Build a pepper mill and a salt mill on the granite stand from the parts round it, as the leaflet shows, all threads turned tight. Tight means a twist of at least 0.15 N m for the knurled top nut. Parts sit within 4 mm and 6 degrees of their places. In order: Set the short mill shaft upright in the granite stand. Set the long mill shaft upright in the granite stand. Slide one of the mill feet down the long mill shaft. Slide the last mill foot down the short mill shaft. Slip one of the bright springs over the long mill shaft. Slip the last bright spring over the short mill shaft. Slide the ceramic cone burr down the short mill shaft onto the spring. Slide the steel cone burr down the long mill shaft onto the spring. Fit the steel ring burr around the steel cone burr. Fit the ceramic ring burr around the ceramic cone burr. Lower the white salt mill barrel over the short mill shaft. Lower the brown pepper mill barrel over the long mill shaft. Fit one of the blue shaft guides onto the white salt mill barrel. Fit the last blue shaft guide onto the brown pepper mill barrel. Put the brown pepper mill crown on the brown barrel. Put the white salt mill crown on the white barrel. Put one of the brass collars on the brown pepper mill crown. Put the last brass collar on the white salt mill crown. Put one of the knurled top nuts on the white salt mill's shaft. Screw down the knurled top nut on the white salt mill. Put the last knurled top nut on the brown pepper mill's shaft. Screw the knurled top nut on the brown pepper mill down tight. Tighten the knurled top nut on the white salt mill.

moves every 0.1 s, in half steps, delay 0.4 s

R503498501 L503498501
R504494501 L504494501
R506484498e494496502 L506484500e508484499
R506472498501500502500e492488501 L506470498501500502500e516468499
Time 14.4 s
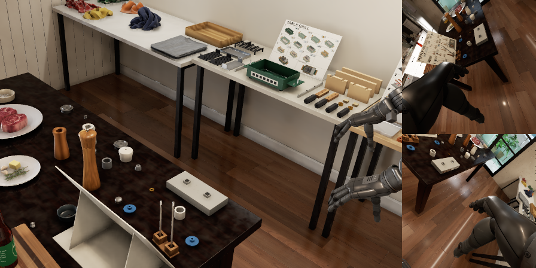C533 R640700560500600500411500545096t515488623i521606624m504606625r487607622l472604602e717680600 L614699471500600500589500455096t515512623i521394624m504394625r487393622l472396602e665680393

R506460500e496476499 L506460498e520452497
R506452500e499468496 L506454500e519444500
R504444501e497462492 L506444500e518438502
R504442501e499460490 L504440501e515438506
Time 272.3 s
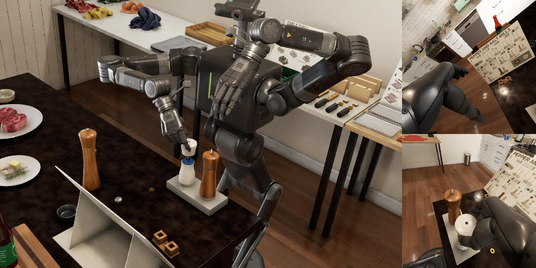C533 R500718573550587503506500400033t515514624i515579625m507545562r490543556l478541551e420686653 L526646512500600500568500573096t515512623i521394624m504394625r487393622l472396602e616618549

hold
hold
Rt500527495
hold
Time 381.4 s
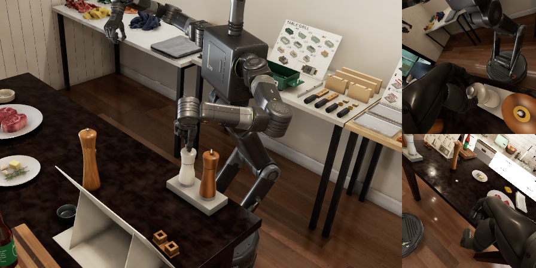C533 R415693747523597489458500409015t517526607i518568607m506544574r490540566l479539560e471676814 L501719573500600500505500400032t515477625i524430625m506430626r490460563l478460557e571683563

L504498499501394502500r500500501
L503498501501392502500l500501501
L501498502501390502500l500501501
L498496501501392502500
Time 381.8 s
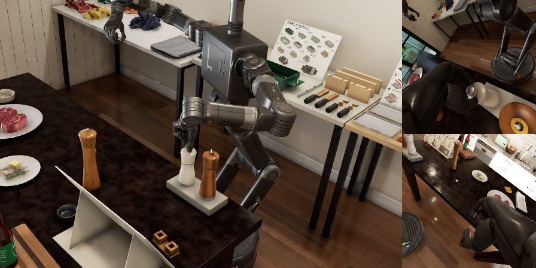C533 R414694747523597489458500409015t517526607i518568607m506544574r490540566l479539560e471676814 L501719573501600500537499407032t515477625i524430625m507430626r490459566l478460558e580681564

L498498501501398502500
L498498501501404502500e541488520
L498498501500408500500
L498496501500408500500
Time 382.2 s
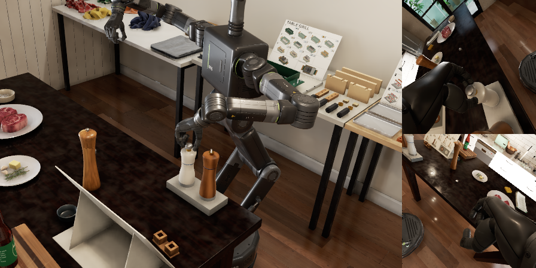C533 R415693747523597489458500409015t517526607i518568607m506544574r490540566l479539560e471676814 L501719573501600500587499450032t515477625i524430625m507430626r490460566l478461559e594677569

L498500501500406500500
L497500499498404501500
L497498497498418501500
L497498497499454503500
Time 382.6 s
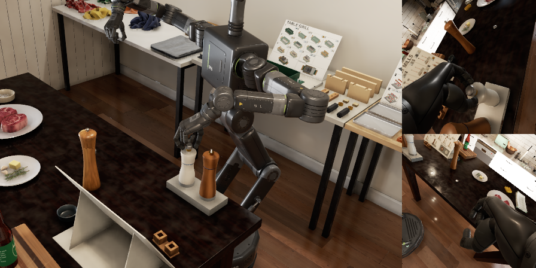C533 R415693747523597489458500409015t517526607i518568607m506544574r490540566l479539560e471676814 L501719573501600500598499522032t515477625i524430625m507430626r490460566l479461560e602673573

L499500498500484500500
hold
Lt500494500i500505500m500506500
hold
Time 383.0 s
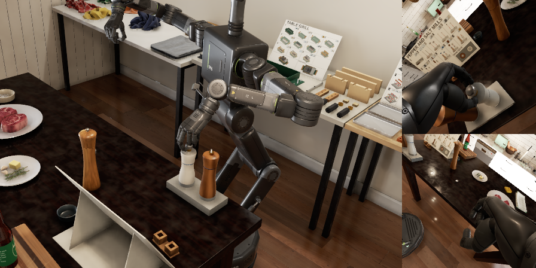C533 R415693747523597489458500409015t517526607i518568607m506544574r490540566l479539560e471676814 L501719573500600500574500567032t515477625i524430625m507430626r490460566l479461560e597675570

Lt500495500i500505500m500506499
Lt500495500i500505500m500507499
Lt499500500i500505500m500501500
Lt500497499i500501499m500501499
